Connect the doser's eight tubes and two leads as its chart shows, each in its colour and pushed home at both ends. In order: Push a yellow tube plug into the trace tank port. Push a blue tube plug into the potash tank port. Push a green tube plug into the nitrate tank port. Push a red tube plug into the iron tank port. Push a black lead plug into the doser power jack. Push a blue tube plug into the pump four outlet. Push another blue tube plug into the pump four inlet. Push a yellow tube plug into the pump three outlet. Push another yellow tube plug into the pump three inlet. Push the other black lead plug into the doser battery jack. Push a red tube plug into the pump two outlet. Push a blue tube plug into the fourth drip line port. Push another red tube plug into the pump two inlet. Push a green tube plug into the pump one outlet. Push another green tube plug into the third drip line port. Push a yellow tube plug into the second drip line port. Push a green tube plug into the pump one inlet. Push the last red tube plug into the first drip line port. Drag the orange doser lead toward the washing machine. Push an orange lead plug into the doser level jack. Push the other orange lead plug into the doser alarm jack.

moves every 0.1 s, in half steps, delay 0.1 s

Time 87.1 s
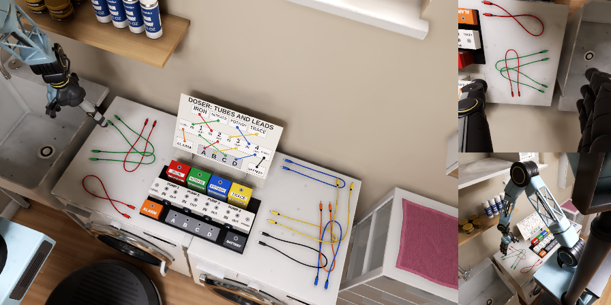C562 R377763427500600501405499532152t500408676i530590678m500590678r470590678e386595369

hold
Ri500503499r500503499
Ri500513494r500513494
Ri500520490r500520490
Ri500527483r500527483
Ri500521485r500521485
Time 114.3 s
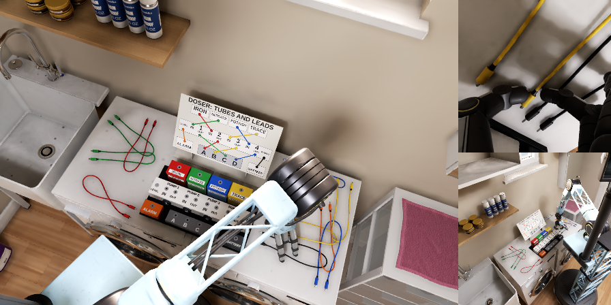C562 R561850350501600490537491408017t500478658i530616664m500518660r470618662e545672325

R514484508501500503500r500503497
R522492510501502503500r500502498e515504481
R518498508i500501499
hold
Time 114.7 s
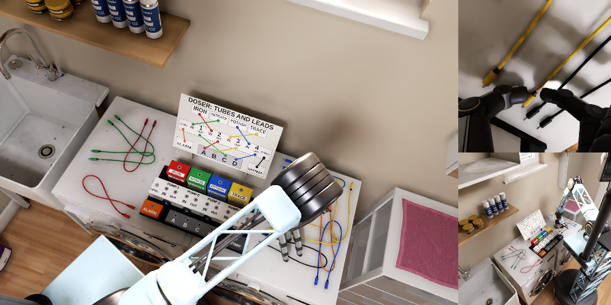C562 R565847352499600491536492407016t500479658i530624657m500518660r470624657e547671321

hold
hold
R500486500
R500470500
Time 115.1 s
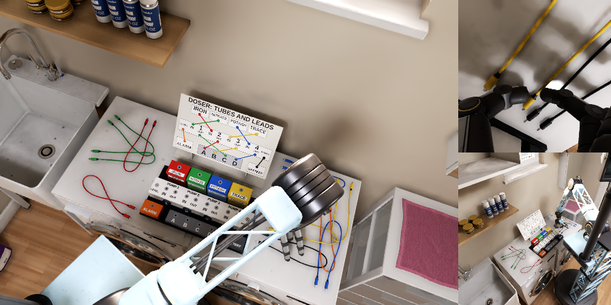C562 R565847352499600491536492407016t500479658i530624657m500518660r470624657e547671321

R498460499500510500500
R498464499500520500500e502472476
R494478494501534498500e504482480
R490490490501544498500e503488486
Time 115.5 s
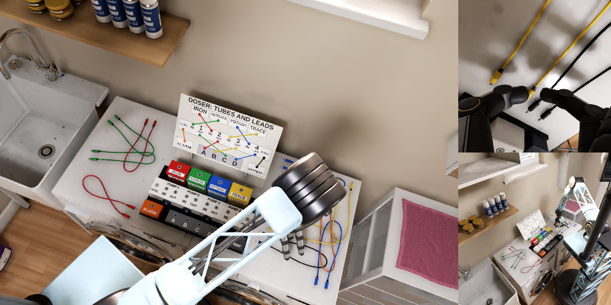C562 R565840352499600491530492405016t500479658i530624657m500518660r470624657e546665318

R485504490499550497500e499500502
R488516493499548497500e502510505
R491520495498542499500e505514503
R497520496500534500500e504516505
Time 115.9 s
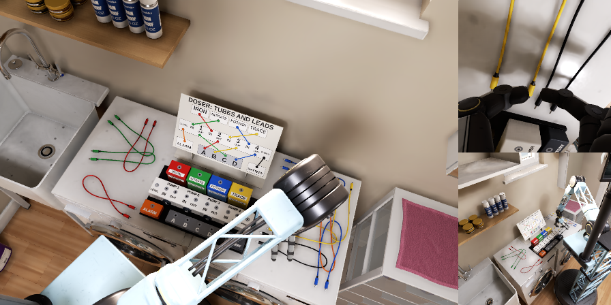C562 R562841350498600491496491400016t500479658i530624657m500518660r470624657e546665317

R499522497501520498500e502516508
R500526500501508498500e503522511
R499520502500502500500
R500508500
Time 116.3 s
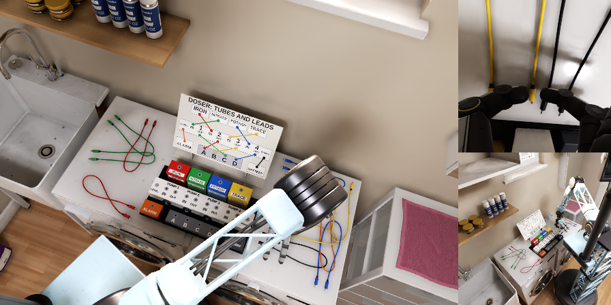C562 R562846350497600492479491403016t500479658i530624657m500518660r470624657e547669319

hold
hold
hold
R497504501
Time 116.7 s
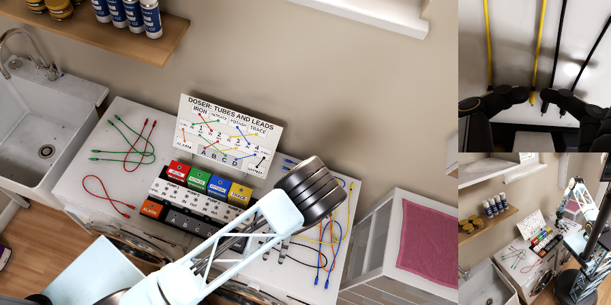C562 R562847350497600492479491403016t500479658i530624657m500518660r470624657e548670319

R494506499499502502500
R494508499
R494510499501502503500e514512487
R493510501e515512485
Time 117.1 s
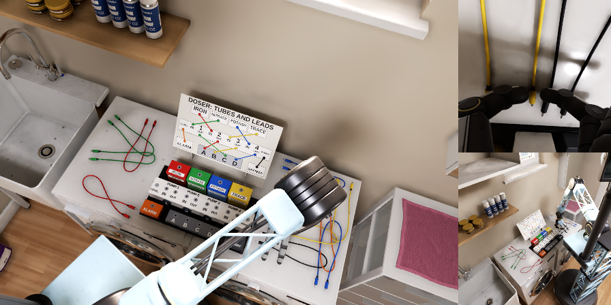C562 R561848350496600491478491403016t500479658i530624657m500518660r470624657e548671319

R494508499e509510491
R493508501
R493508501
R494506499
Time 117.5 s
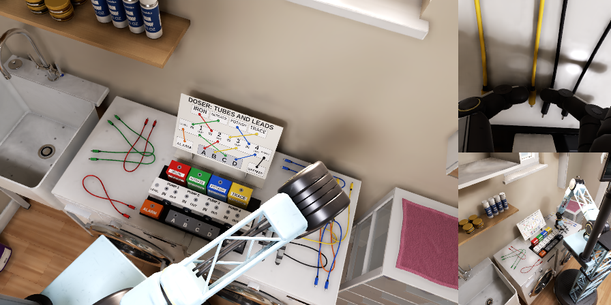C562 R560850350495600492478491403016t500479658i530624657m500518660r470624657e550673318

R496506500
R493508501
R500500500
hold
